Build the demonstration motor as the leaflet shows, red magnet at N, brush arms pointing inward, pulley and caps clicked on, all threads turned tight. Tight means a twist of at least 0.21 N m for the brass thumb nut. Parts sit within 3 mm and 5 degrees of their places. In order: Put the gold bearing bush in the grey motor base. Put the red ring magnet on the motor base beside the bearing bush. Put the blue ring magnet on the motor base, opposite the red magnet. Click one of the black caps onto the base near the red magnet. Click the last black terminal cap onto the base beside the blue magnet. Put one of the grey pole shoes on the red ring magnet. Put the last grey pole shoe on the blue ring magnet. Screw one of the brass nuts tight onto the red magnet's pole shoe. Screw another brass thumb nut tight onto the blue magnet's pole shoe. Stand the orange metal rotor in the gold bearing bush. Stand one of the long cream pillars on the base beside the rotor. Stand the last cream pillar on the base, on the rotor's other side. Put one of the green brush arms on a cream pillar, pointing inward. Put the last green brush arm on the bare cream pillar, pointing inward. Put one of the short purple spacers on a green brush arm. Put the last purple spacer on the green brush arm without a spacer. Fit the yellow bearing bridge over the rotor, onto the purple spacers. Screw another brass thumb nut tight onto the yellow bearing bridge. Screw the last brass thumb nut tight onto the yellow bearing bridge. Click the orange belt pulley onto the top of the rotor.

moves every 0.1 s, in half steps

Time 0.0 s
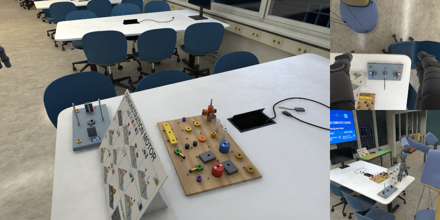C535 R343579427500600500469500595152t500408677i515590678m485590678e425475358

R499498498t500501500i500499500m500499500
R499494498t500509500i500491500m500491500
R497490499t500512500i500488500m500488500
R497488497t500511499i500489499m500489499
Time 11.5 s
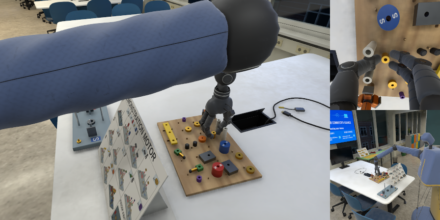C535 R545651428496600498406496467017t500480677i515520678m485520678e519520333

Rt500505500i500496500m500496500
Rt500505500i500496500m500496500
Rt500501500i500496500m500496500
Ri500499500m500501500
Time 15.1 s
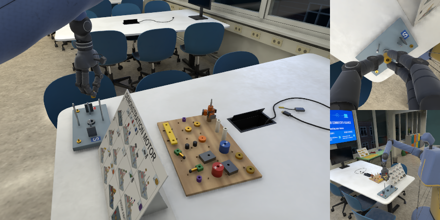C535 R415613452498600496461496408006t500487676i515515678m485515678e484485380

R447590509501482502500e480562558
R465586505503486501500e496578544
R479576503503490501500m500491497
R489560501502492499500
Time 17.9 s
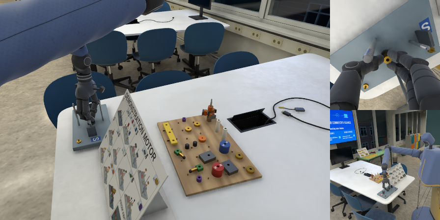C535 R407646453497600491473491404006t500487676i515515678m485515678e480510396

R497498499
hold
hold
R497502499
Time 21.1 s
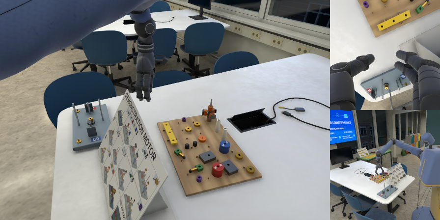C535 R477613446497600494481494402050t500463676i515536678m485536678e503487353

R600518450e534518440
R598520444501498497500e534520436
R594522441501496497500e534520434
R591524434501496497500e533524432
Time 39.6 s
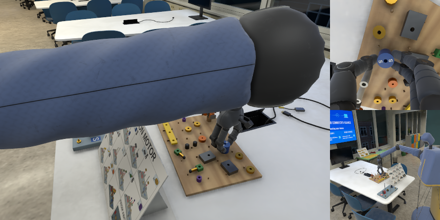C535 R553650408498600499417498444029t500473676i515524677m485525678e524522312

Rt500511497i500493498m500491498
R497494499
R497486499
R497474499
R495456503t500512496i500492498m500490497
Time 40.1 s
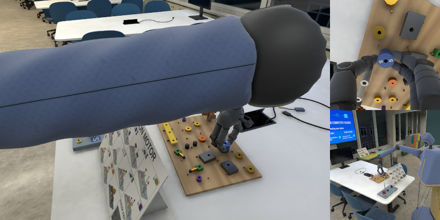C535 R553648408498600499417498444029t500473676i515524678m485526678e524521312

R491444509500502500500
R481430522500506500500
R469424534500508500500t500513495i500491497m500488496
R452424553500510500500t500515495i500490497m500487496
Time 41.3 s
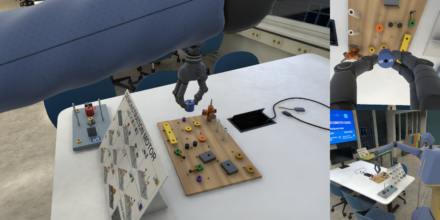C535 R516619439499600499408499460028t500474676i515524678m485525678e516504334

R395484544501508502500e478482552
R391488537500508500500e473472552
R387490532500510500500e475480551
R385492527501510502500e481494544
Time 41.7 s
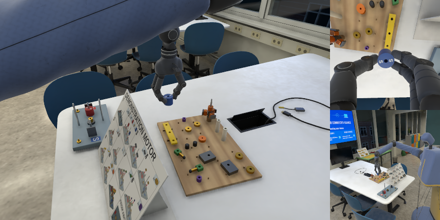C535 R494617448499600500406499466028t500474676i515524678m485526678e510499345

R389496518501510502500e484502538
R386498511501510502500e484504538
R383500505501508502500e484504538
R384500501501508502500e484506538
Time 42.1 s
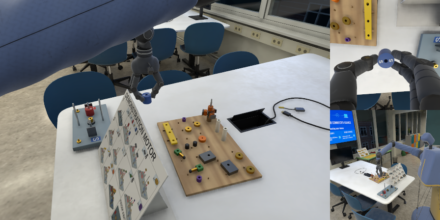C535 R471617450499600500404499473028t500474676i515524678m485525678e507498353

R383502494501510502500e484508538
R384506487501510502500e484508536
R388506481500510500500
R389508474500510500500
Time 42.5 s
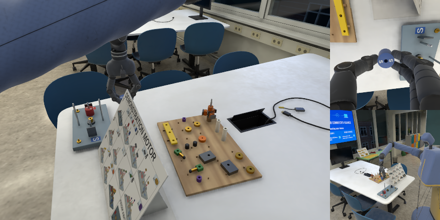C535 R450618449499600501402499479028t500474676i515524678m485525678e503498361

R389508469501510502500
R393510463499510503500
R398512459499510503500e483510534
R411514459501508502500e483508530
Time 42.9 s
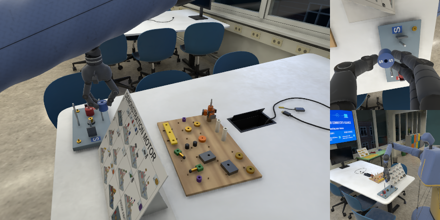C535 R425621441499600501401499488028t500474676i515524678m485525678e498500369

R426514464501508502500
R446516470498506501500
R466516478498504501500
R482510489
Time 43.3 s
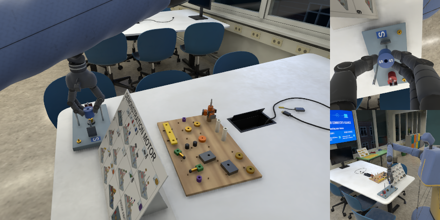C535 R413625435499600501400499492028t500474676i515524678m485526678e495502375

Rm500486495
hold
hold
R500506500499500503500
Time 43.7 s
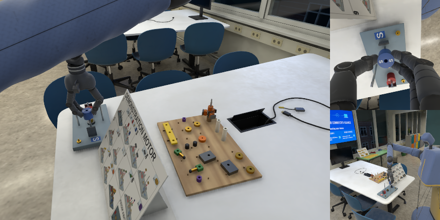C535 R413626434499600501400499492028t500474676i515524678m485525678e495503375

R502516499
R501516497
R497508499
R496504500
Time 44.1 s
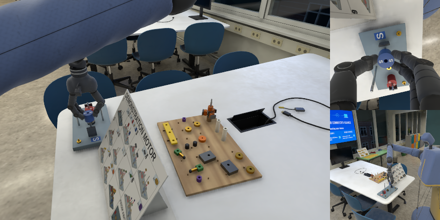C535 R413629434498600500400498492028t500474676i515524678m485525678e496506375

R496504500
hold
hold
hold
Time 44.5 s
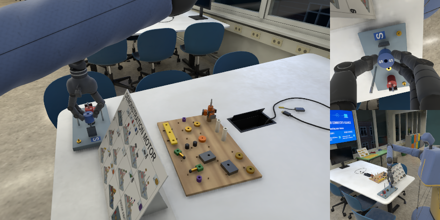C535 R413630434498600500400498492028t500474676i515524678m485525678e496506375

R497506499
R497516499
R497518499
R498508501
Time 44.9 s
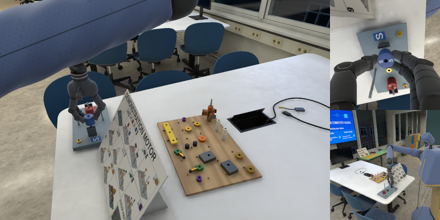C535 R413634434498600500400498492028t500474676i515524678m485525678e496509376

R496502500
Re500500500
R497498497
R501500497
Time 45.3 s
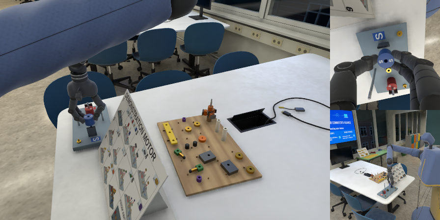C535 R413634434498600500400498492028t500474676i515524678m485525678e496508376

R500500500
R499500503
R496498502
R497498499
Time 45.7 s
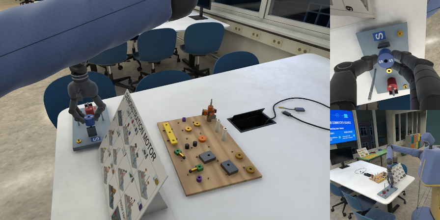C535 R413634434498600500400498492028t500474676i515524678m485525678e496509376

hold
R497498499
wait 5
R497498499
hold
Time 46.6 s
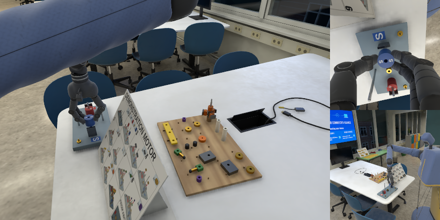C535 R413635434498600500400498492028t500474676i515524678m485525678e496509376

hold
hold
R497510499
R497526499
R497540499
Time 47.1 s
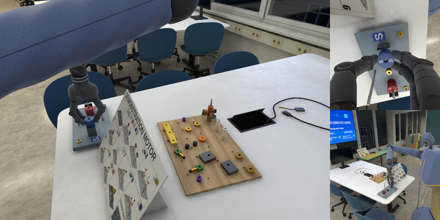C535 R413638434498600500400498492028t500474676i515524678m485525678e496511377

R499542498e503530505
R497534499e503522503
R497526499t500511497i500492498m500490497
R497514499t500504499i500497499m500496499
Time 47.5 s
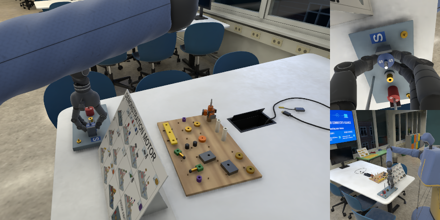C535 R413646434498600500400498492028t500474676i515524678m485525678e496516379

Rt500499500i500501500m500501500
R497498499t500498500i500502500m500502500
Rt500497500i500503500m500503500
Rt500496500i500504500m500504500
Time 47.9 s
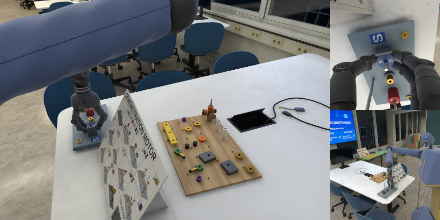C535 R413647434498600500400498492034t500470676i515526678m485528678e496517379

Rt500491500i500510500m500509500
Rt500493500m500507500
hold
R497494499
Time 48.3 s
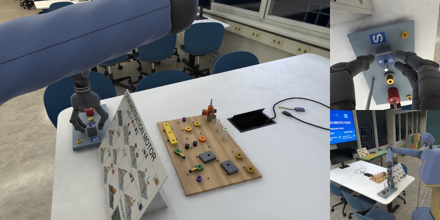C535 R413647434498600500400498492050t500463676i515535678m485535678e496517379

R497478499
R497458499500502500500
R500434500500506500500
R505418502500512500500e506450475
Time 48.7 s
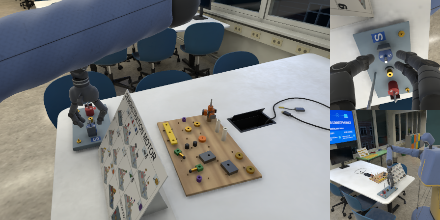C535 R413637434497600501400497495050t500463676i515536678m485536678e497513377

R516404506500520500500e508440465
R531398510498526501500e513442457
R551404514498530501500e521452446
R571416516498532501500t500504500i500496500m500496500e524456438
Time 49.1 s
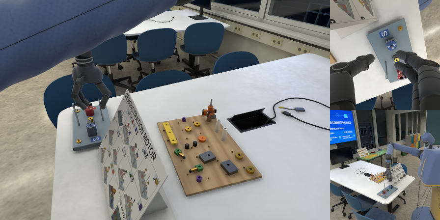C535 R422617436497600501401497514050t500463676i515536678m485536678e499500368

R588438515500534500500t500512500i500488500m500488500e516444435
R598456512500532500500i500488500m500488500e518454434
R605472509500532500500t500502499i500498499m500498499e526484437
R610490500500532500500t500507498i500494498m500494498e533510438
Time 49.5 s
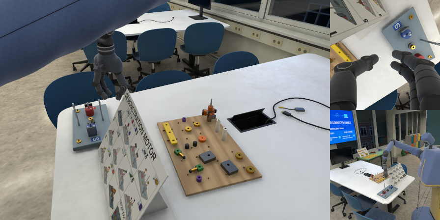C535 R443609439497600502407496537032t500472676i515526678m485526678e504492354

R612502495499530498500t500502500i500498500m500498500
R611512488499530498500t500509498i500492499m500493499
R604518483499530498500t500512497i500490498m500490498e533528443
R606524476500530500500t500499501i500500501m500500501e532528439
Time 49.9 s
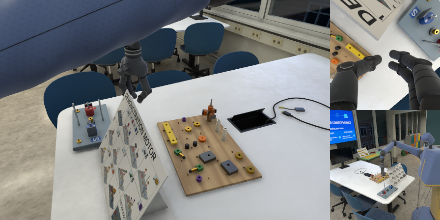C535 R464612437497600502416496555016t500481674i515519677m485520677e511496341

R601528471502530499500e528530441
R601532467501530497500
R597536462501530497500
R594540459499530498500
